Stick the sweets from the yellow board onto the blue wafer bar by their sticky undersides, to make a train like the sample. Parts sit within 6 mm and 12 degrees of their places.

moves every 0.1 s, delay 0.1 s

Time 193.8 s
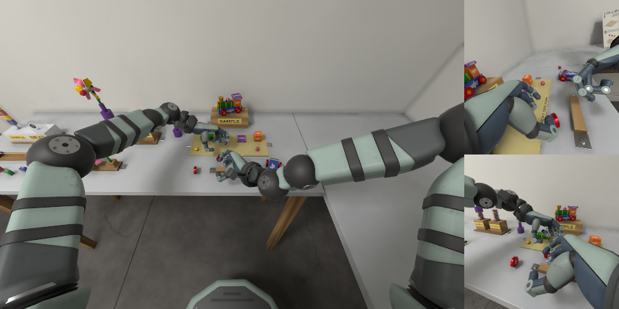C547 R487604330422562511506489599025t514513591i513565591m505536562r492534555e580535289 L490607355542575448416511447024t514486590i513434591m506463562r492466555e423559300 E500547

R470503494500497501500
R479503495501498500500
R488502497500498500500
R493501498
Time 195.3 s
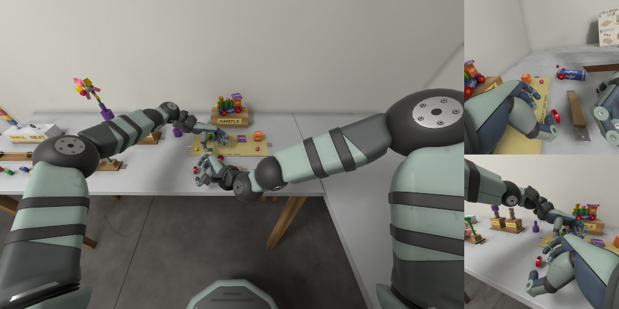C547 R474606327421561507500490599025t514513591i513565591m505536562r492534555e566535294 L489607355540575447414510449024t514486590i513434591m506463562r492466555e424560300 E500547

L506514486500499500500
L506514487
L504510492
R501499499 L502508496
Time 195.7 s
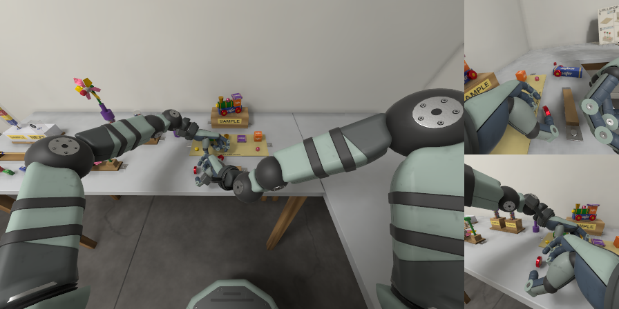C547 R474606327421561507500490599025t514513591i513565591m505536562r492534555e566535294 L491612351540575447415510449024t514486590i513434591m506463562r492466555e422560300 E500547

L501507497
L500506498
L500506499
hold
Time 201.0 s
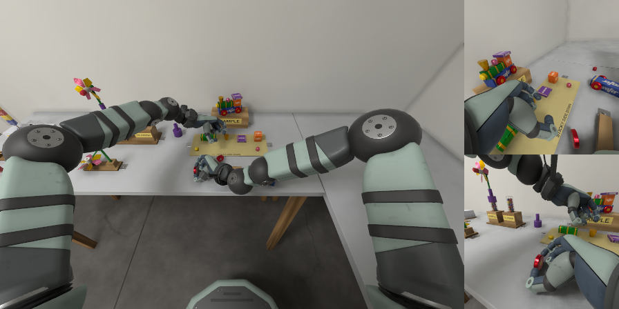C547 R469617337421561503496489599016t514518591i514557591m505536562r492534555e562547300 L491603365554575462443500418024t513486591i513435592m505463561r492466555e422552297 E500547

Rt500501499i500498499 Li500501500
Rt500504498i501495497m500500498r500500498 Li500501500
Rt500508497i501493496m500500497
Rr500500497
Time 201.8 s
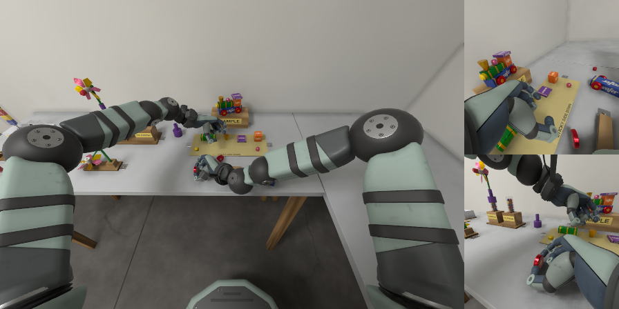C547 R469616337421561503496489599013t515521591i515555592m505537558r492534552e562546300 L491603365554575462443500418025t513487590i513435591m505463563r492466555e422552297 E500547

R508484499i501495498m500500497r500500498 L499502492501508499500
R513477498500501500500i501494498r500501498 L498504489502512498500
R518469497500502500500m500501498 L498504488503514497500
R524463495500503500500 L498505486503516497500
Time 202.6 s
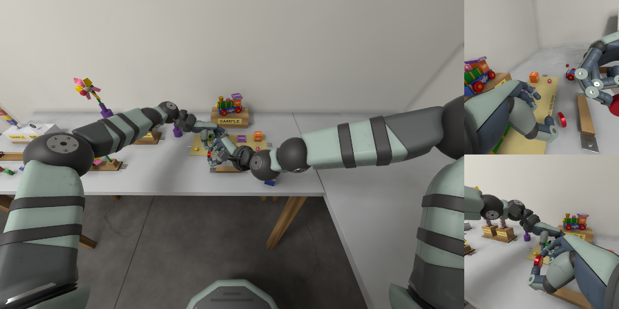C547 R486594335421561508502489599013t514521591i514556592m505538554r492536548e578530286 L489607358544575451420508441025t513487590i513435591m505463563r492466555e423559300 E500547

R550489489500507500500t500505498i501492497 L499501494501505499500
R551496490500508500500r500500499 L500500496501503499500
R551501490500508499500 L499500497500502500500
R550507490500508499500
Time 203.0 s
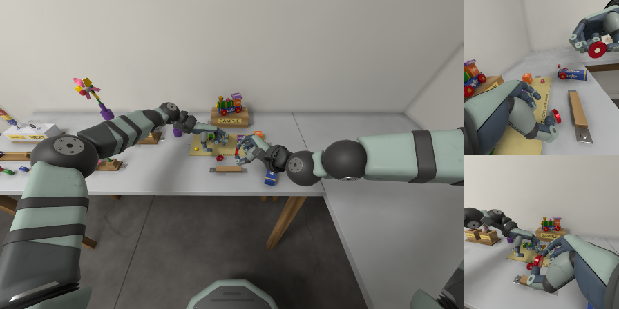C547 R506589332423561517513489599013t514521591i514555592m506537553r492536547e596530273 L489608355541575448415511448025t513487590i513435591m505463563r492466555e423560300 E500547

R548512490500507499500 L500500499
R545520491500507499500
R541527493500506500500e539551477
R533532495500504500500e533561482
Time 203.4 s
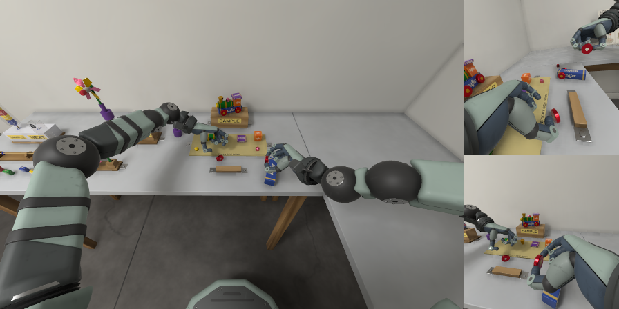C547 R527595328426562525523489597013t514521591i514555592m506537553r492536547e613541260 L489608355540575448414510449025t513487590i513435591m505463563r492466555e424561301 E500547

R525533496500503500500e525558483
R517526496500503500500e514542487
R511518497e507527491
R506511497500501499500
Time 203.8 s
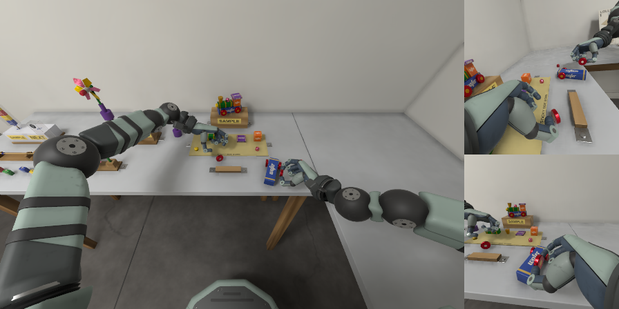C547 R538608327427562529529489595013t514521591i514555592m506537553r492536547e624564253 L489608355540575448414510449025t513487590i513435591m505463563r492466555e424561301 E500547

R503506498
R501502498
hold
hold
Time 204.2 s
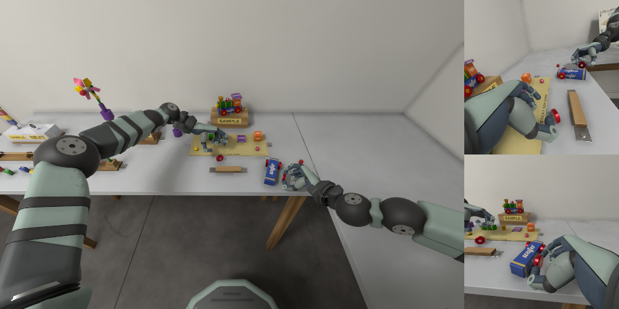C547 R541611326428562530530489595013t514521591i514555592m506537553r492536547e626568250 L489608355540575448414510449025t513487590i513435591m505463563r492466555e424561301 E500547

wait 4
L498499499
hold
hold
hold
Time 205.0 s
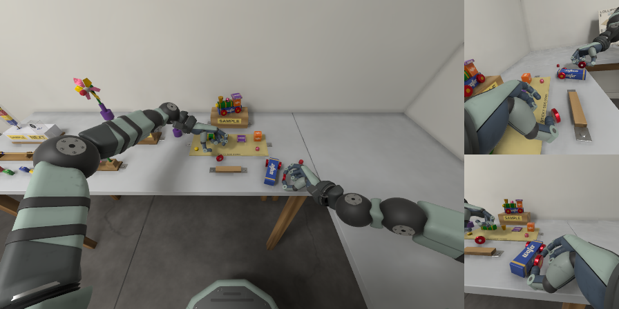C547 R541611326428562530530489595013t514521591i514555592m506537553r492536547e626568250 L488608355540575448414510449025t513487590i513435591m505463563r492466555e424561301 E500547

R493504501500501500500 L502507492
R488509503 L505513486500499500500
R489510503 L504513487
R494508502 L502510492500499499500
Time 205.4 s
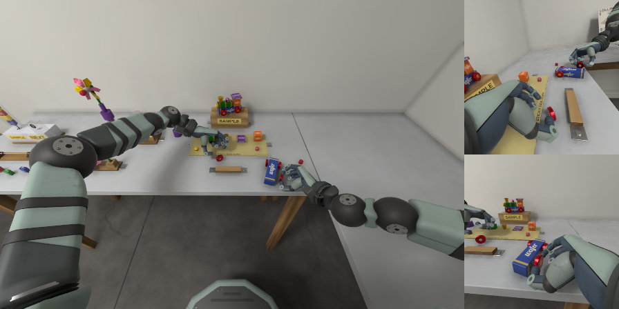C547 R538613327428562530530489595013t514521591i514555592m506537553r492536547e624566255 L489611353540575448415510449025t513487590i513435591m505463563r492466555e422560300 E500547

R498506501 L501507495
R499505500 L500507497
L500506499
L500506499
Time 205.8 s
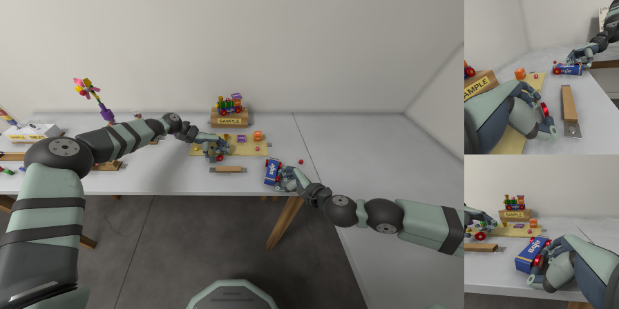C547 R537616328428562530530489595013t514521591i514555592m506537553r492536547e623566258 L490615351541575448415511448025t513487590i513435591m505463563r492466555e421561300 E500547

R500500499
hold
hold
hold
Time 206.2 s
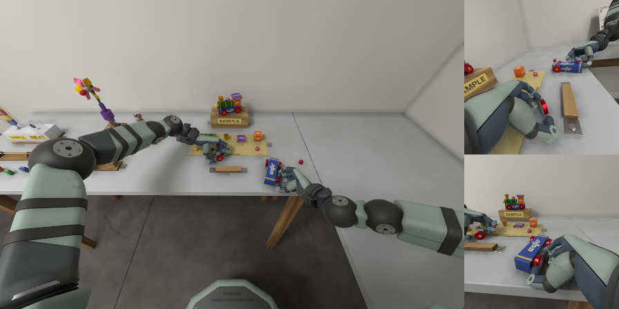C547 R537617328428562530530489595013t514521591i514555592m506537553r492536547e623566258 L491616351541575448415511448025t513487590i513435591m505463563r492466555e421562300 E500547

hold
R499499499
R498499499
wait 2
R499500499
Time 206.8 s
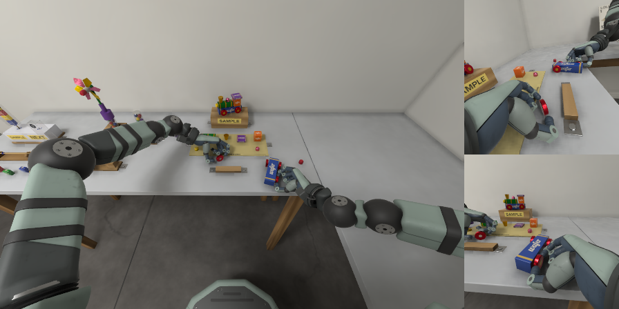C547 R536617328428562530530489595013t514521591i514555592m506537553r492536547e623566259 L490616351541575448415511448025t513487590i513435591m505463563r492466555e421562300 E500547

hold
hold
R500501499
hold
R500502499t499505498i502491496
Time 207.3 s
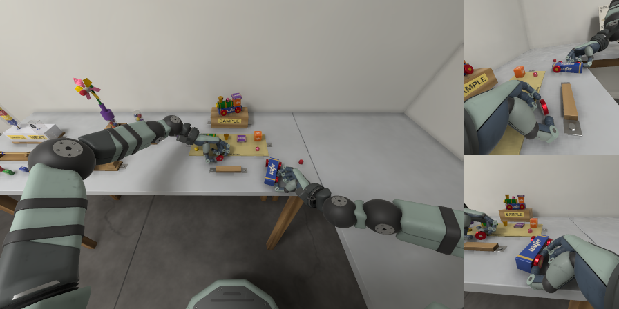C547 R536617328428562530530489595013t514521591i514555592m506537553r492536547e623566259 L491616351541575448415511448025t513487590i513435591m505463563r492466555e421562300 E500547

Rt499506497
Rt499507497i502490495
Rt499508497
Rt499506498i501492497 Li500502500
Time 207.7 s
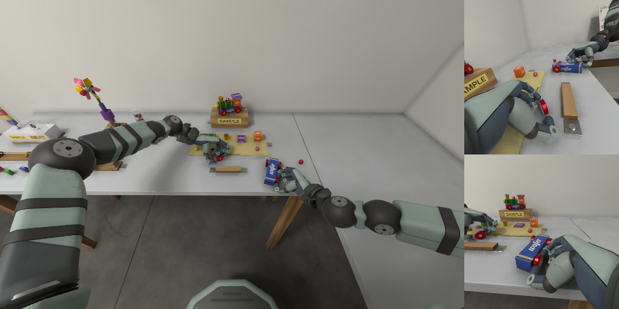C547 R536617328428562530530489595013t514521591i515555592m506537553r492536547e623566259 L490616351541575448415511448025t513487590i513435591m505463563r492466555e421562300 E500547

Rt500502499i500497499 Lt500497500i500505500
Rt500499500i500501500
Lt500497500i500505500
Rt499498500i500501500 Lt500497500i500505500
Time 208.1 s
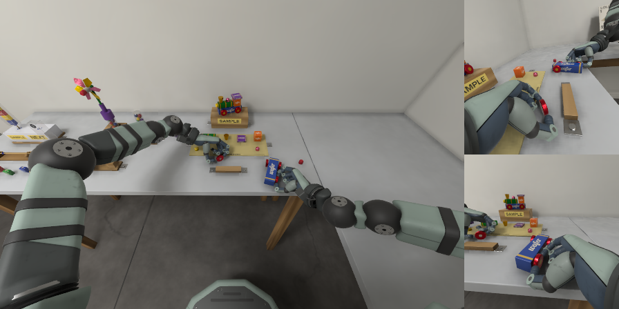C547 R536617328428562530530489595014t515521591i515557592m506537553r492536547e623566259 L491616351541575448415511448021t513485590i514439591m505463563r492466555e421562300 E500547

Li501505500
Rt499497500i500503500 Lt501497500i501505500
Rt499493501i499508500m500499503r500499502 Lt501496500i501505500
Rt499494500i499507500m500500505r500498505 Lt500499500i500501499
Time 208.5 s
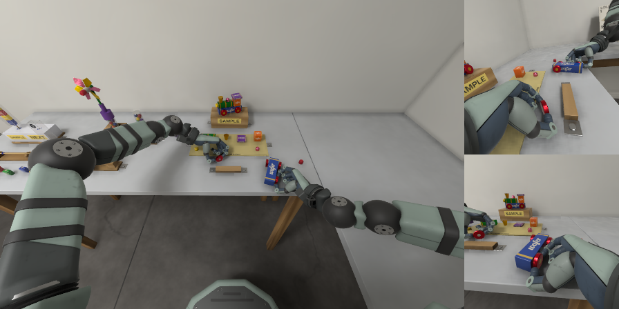C547 R536618328428563530530489595018t514518591i515559592m506537553r492536547e623566259 L491616351541575448415511448015t514482590i515445592m505463563r492466555e421562300 E500547

Rt499498499i499503499m500500505r500498506 Lt500496499i500504498m500500498r500500498
Rt500501499m500500505r500499505 Lt500493498i501507496m500500497
Rm500500504r500500504 Lt500492497i501508496r500500497
R500498499t500501500m500500503 L499499499t501491497i502510496m500500497
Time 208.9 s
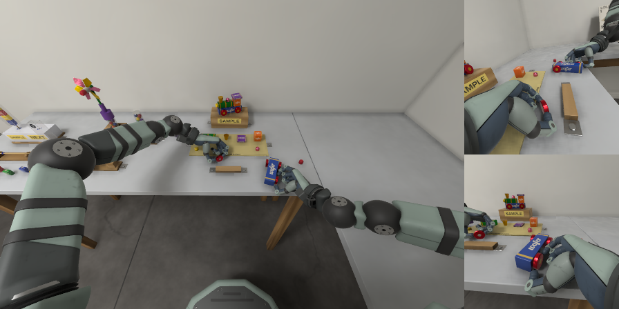C547 R536618328428562530530489595024t513514591i514564591m506537560r492534553e623566259 L490616351541575448415511448013t514480590i515445591m505463560r492466554e421562300 E500547

R505495497m500500502 L498496501r500500498
R510491495r500500501 L497492502t500492497m500500497r500500498
R512483495 L497487503r500500498
R512476497500499500500 L498483504501499500500
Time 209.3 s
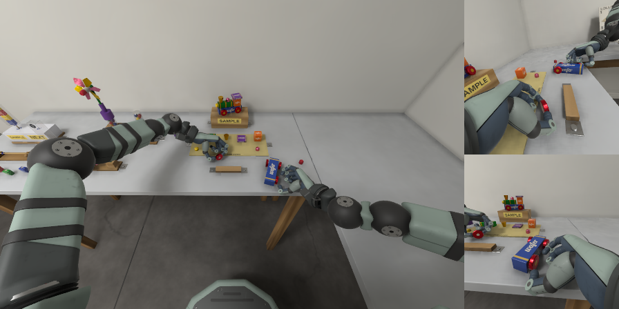C547 R539615327428562530530489595023t513515591i514564591m505537562r492534555e624567255 L490614352541575448415511448012t515479591i515445592m505463557r492466551e421561300 E500547

R508477500501494498500 L506482499501495501500m500500498r500500498
R504482502501489496500 L515483491500490501500
R502489504501485495500 L523489484500485500500e486481488
R501493504501483495500 L527495480500482500500m500500498r500499499
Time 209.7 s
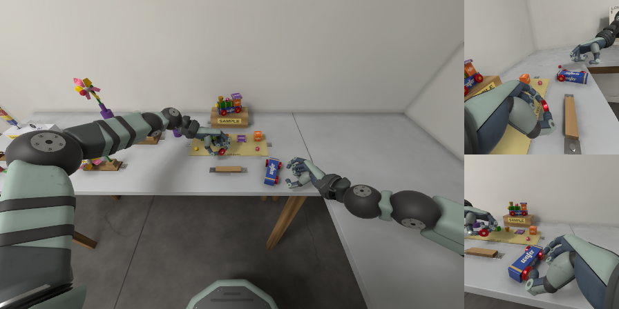C547 R542607327427565523519488597023t513515591i514564591m505537562r492534555e626569248 L494607351546575453421510440012t514479591i515445592m505463555r492466549e420555298 E500547

R501495504501482494500 L529498478501481500500
R501495505501481494500 L530499477501481500500
R500495506501481494500 L531501477501481501500m500499499r499499499
R499495506502481495500 L530502478500481501500
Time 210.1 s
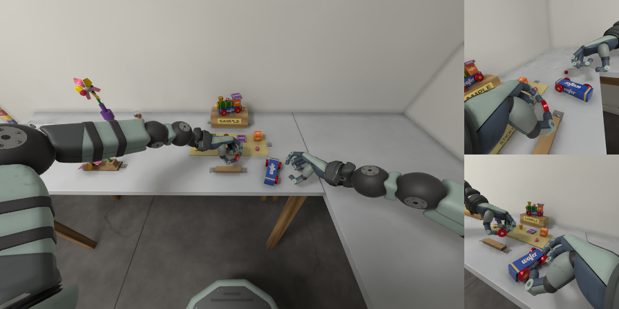C547 R543605329429570504491486599023t513515591i514564591m505537562r492534555e626566249 L507607342557576467440510420012t514479591i515445592m505463553r492465548e415548293 E500547

R499495505502481495500 L529503479500482500500
R499496505501482494500e492486518 L526505481501484500500
R499496505501482494500 L521506484501487500500
R499496506501482495500 L515505489501490500500
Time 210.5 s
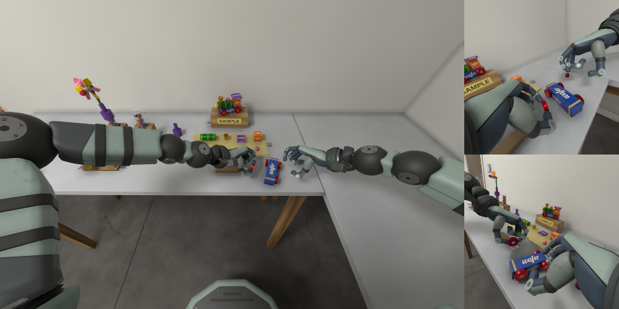C547 R543603331436576487464486592023t513515591i514564591m505537562r492534555e623560256 L519609334562576483462510408012t514479591i515445592m505462553r491464547e421543293 E500547

R499495506501482495500 L509503493501494500500
R498495505501481494500 L505502495500497500500
R498496504501481494500
R498496505502482494500
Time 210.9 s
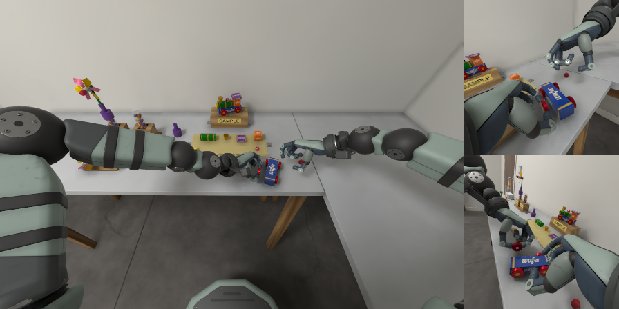C547 R543602333448581472439488578023t513515591i514564591m505537562r492534555e617553264 L523610332564576488469510405012t514479591i515445592m505462553r491464547e426542294 E500547

R499496505502482494500
R499496505501482494500
R498495504501482495500
R498495504501482495500
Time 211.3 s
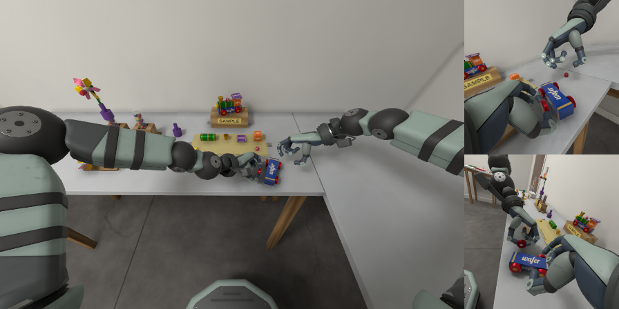C547 R544601335464585462419493559023t513515591i514564591m505537562r492534555e608546274 L523610332564576488469510405012t514479591i515445592m505462553r491464547e426542294 E500547

R498496504501483495500
R498497503501485495500
R499497502501489496500
R499498501501492497500 L500499499
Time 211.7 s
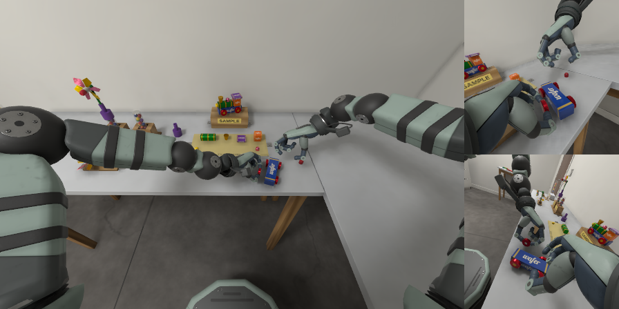C547 R544599337480588456407498538023t513515591i514564591m505537562r492534555e598542281 L523610331564576488469510405012t514479591i515445592m505462553r491464547e426542294 E500547

R499498500501495499500
R499499500500497499500
hold
R499499499500499499500
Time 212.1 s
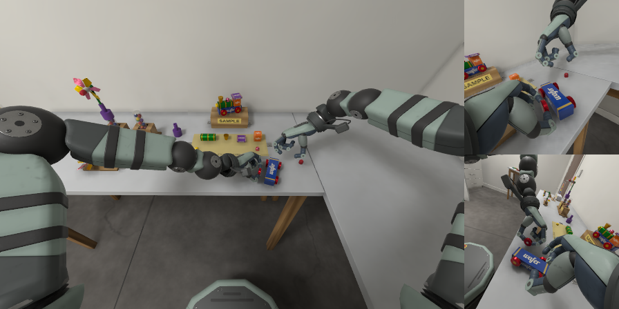C547 R544599338485588455405500531023t513515591i514564591m505537562r492534555e594540284 L524610332564576488469510405012t514479591i515445592m505462553r491464547e426542294 E500547

R500499499
hold
hold
L505504498500499500500
L510509497
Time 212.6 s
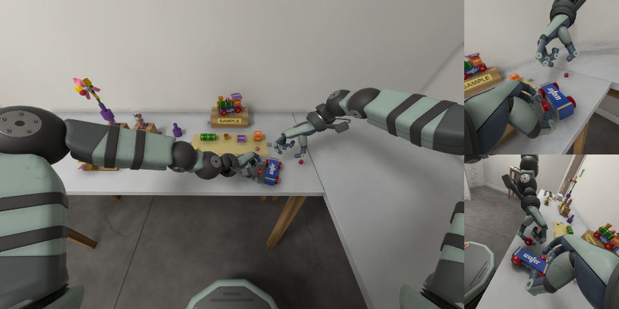C547 R544599338486588455405500531023t513515591i514564591m505537562r492534555e594540284 L524610332564576488469510405012t514479591i515445592m505462553r491464547e426542294 E500547

L510510497
L505508498
L501506499
L499505500
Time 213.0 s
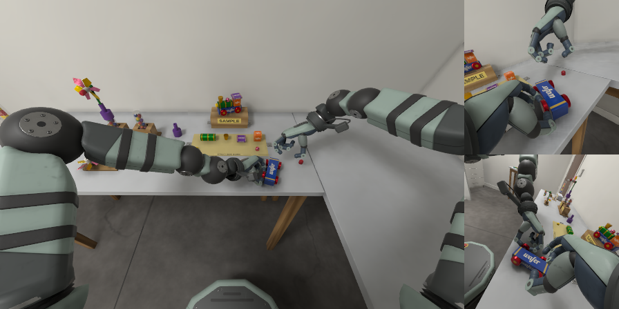C547 R544599338486588455405500531023t513515591i514564591m505537562r492534555e594540284 L527614331564576488470510405012t514479591i515445592m505462553r491464547e430544296 E500547

L499503499
hold
hold
hold
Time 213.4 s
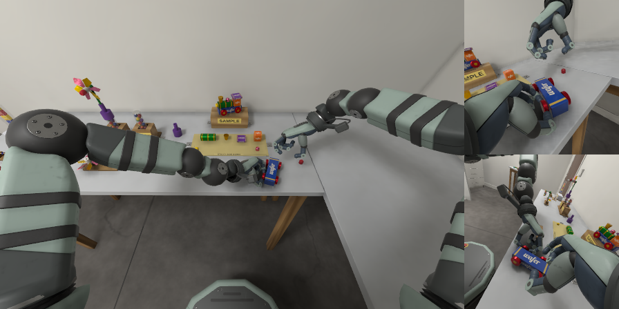C547 R544599338486588455405500531023t513515591i514564591m505537562r492534555e594540284 L527616331564576488470510405012t514479591i515445592m505462553r491464547e431545297 E500547

L500500499
L500501500
L499501500
hold
hold
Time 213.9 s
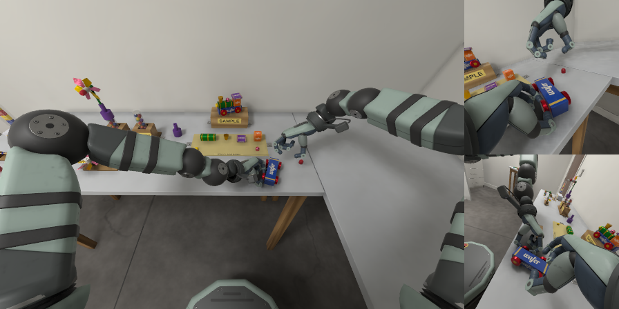C547 R544599338486588455405500531023t513515591i514564591m505537562r492534555e594540284 L527616331564576488470510405012t514479591i515445592m505462553r491464547e431545297 E500547

hold
hold
L499501499t498493496r500499499
hold
hold
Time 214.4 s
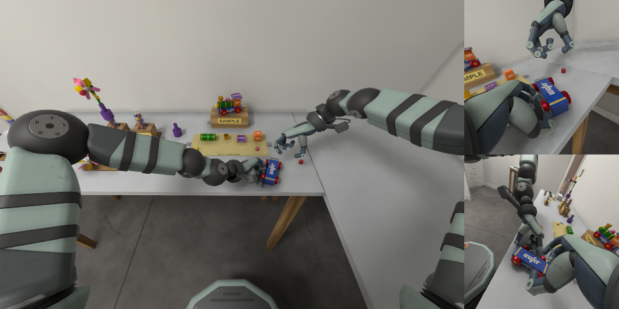C547 R544599338486588455405500531023t513515591i514564591m505537562r492534555e594540284 L527616331564576488470510405012t514478591i515445592m505462553r491464547e431545297 E500547

L499500499
L499499500
L499500501
L499501501
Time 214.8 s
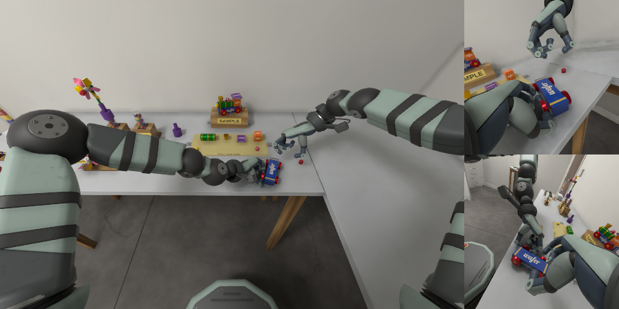C547 R544599338486588455405500531023t513515591i514564591m505537562r492534555e594540284 L527616331564576488470510405012t513478590i515444592m505462553r491463546e431545297 E500547

hold
hold
Lt500496498i501505498
Lt499500500i500501500
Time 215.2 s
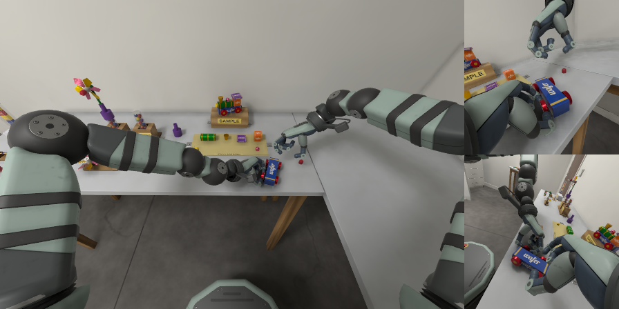C547 R544599338486588456405500531023t513515591i514564591m505537562r492534555e594540284 L527616332564576488470510405012t513478590i515444592m505462553r491463546e431545298 E500547

Lt500501500i500499500
hold
Lt500501500i500499500
Lt499502500
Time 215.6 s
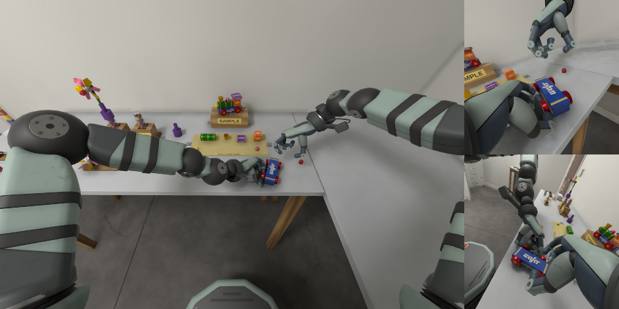C547 R544599338486588455405500531023t513515591i514564591m505537562r492534555e594540284 L527617332564576488470510405014t514480591i515443592m505462553r491463546e431545298 E500547

Lt498506500i499495500
Lt499508501i499492499m500501504r500501504
Lt500504500i499494499m500500505r501503505
Lt501500499i499498499m500500505r500502506
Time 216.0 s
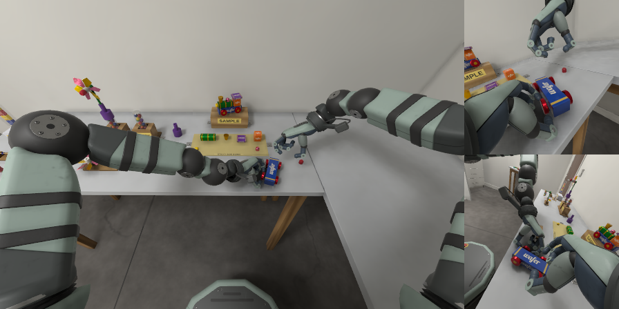C547 R544599338486588455405500531023t513515591i514564591m505537562r492534555e594540284 L527617332564576488470510405024t513486591i514436592m505463555r491464548e431546297 E500547

R495500504502500500500 L497497500t501498499m500500505r500501505
R488501513506500498500 L492494502m500501504r500500504
R484501519508500497500 L488488503m500501503
R485501518508500497500 L486480503
